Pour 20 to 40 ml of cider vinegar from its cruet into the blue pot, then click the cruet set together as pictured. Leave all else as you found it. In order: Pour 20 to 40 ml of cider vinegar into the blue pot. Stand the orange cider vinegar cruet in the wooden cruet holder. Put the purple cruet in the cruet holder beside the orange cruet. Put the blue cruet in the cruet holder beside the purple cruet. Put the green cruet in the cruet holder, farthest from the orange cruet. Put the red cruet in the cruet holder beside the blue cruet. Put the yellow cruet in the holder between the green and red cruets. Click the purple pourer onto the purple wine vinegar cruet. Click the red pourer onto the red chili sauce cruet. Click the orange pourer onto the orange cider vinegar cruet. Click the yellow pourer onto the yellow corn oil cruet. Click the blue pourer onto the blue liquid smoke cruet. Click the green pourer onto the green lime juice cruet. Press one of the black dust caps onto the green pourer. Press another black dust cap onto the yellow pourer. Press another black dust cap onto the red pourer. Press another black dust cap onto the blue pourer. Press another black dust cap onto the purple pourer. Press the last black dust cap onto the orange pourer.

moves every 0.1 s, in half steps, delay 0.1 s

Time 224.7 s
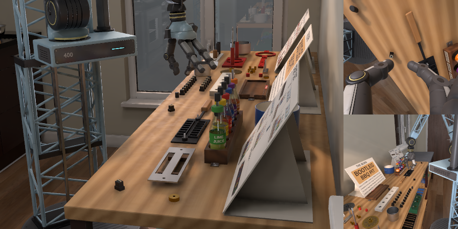C517 R505601708505600495574492433029t500473676i530624657m500525678r470622659e440435700

R487556620500486500500e570540475
R489556621503486500500e581550469
R490554617503488500500e588560469
R488552611502490499500e594570469
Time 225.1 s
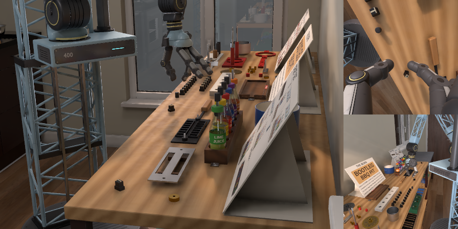C517 R502612732505600495580493441029t500473676i530624657m500525678r470622659e456445695

R492548587e586564481
R495542556502496499500e568548498
R498528525e539526507
R498512510e515510503
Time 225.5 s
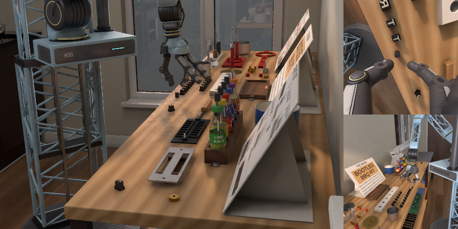C517 R500621748506600495583492445029t500473676i530624657m500525678r470622659e471455694

Re500502500
hold
hold
hold
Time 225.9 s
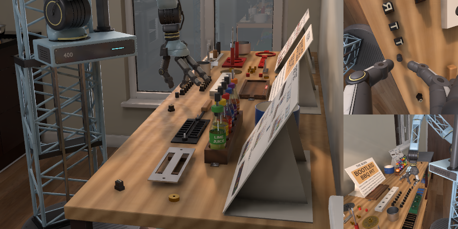C517 R500622748506600496583493445029t500473676i530624657m500525678r470622659e471455694

hold
R500500497
hold
hold
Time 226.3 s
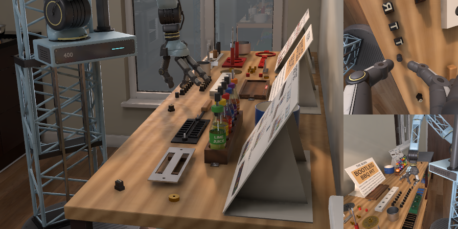C517 R500622748506600496583493445029t500473676i530624657m500525678r470622659e470455694

hold
R500512500
R500526500t500501500m500499500r500503497
R500534500t500505500m500495500
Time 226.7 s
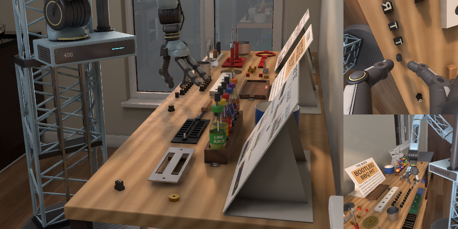C517 R500623748506600496583493445029t500473676i530624657m500525678r470622659e473457694

R500532500
R499528498m500495500r500503497
R499526498t500505500m500495500
Rm500495500
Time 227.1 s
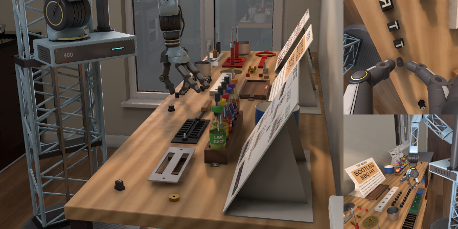C517 R500630748506600496583493445019t500477676i530624657m500520678r470621660e478462694

Rt500504500m500495500
R500502500t500504500m500495500
Rt500502499m500495498
R502500499t500508497i500495505m500486494r500501499
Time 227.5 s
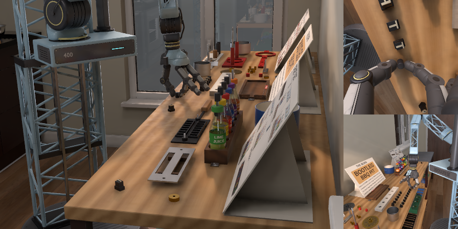C517 R500631748506600496583493445012t500481676i530624657m500516679r470621660e479462694

R506486492t500514494i500493506m500477489r500497503
R515470480t500516493i500493506m500476488r500493505
R530450457t500516493i500492506r500492506e441462476
R545438435i500492506m500477489r500492506e424462459
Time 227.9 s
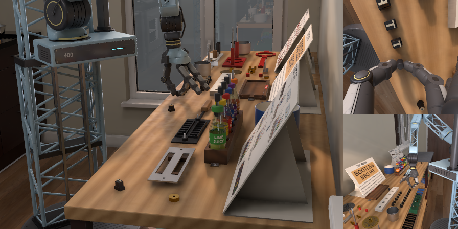C517 R502627745506600496583492445009t500482675i530618663m500514677r470615665e472458692

R556430417i500492506r500492505e417468447
R559428412i500492505r500493504e420476444
R562426412i500492505r500497502e426484445
R563428409i500494504r500494503e432492450
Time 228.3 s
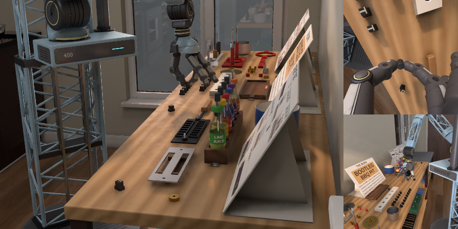C517 R514613729506600496583493445009t500482675i530608670m500514677r470606671e456452681

R563428409i500493504e440498453
R563428409i500495502r500496502e449504457
R563428409i500498501r500496502e457506460
R560432406i500498501r500496502e465510464
